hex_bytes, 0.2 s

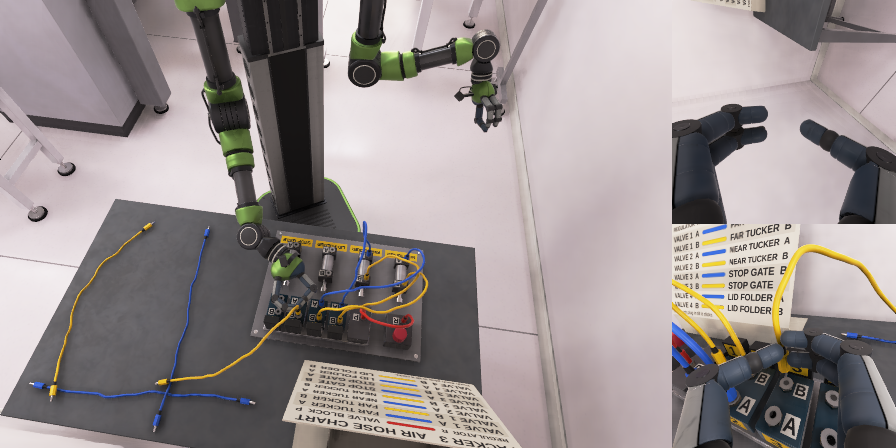R -78 948 305, 25 13 -96, -97 0 -25, 0, tips 0 -9 127, 12 5 132, -12 10 130. L 480 828 826, 18 47 -86, 3 88 48, 31, tips 0 24 129, 12 -24 130, -12 -24 130. Base. Camera 1073, 2 86 51, 100 -2 0

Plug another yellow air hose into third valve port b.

7A48187D97F27F8873FFF800800800800800800800800800800800800800800800C0D800800800800800800800800800800800800
